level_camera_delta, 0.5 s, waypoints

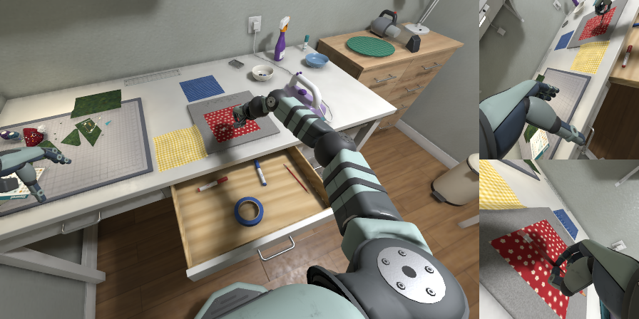R -4 567 631, -8 99 11, -48 -14 87, 0, tips 15 31 90, 16 46 91, 5 38 54, -9 35 48. L -417 380 242, 1 100 0, 3 0 -100, 81, tips 13 10 103, 18 -89 104, 3 -89 105, -11 -90 102. Base. Head -22 52. Camera 744, 0 79 61, 100 0 0

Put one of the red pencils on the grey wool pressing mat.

R483534536501513502501t501504498i500497499m500500500r500501500 L499500500 B500500500
